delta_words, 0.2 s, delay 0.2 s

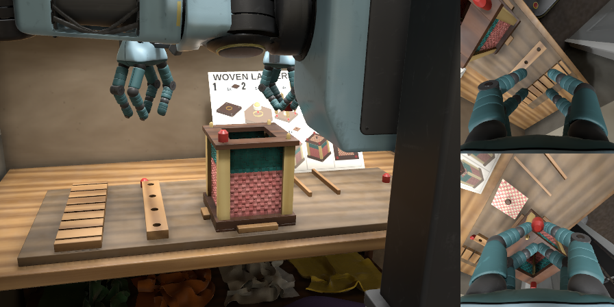R 114 180 980, 1 100 0, 81 -1 -58, 13, tips 19 -14 130, 19 15 130, -19 7 127, -19 -5 127. L -152 159 818, 0 100 0, -54 0 -84, 30, tips 18 23 131, 19 -23 131, -19 -23 131, -19 23 131. Base. Camera 414, 0 28 96, 100 0 0

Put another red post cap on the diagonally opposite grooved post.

R left 40 up 3 near 22 ccw 3 close 12t500511496i500482492m500492496r500508496 L left 1 tipaway 0 close 1t500500500i500500500m500500500r500500500
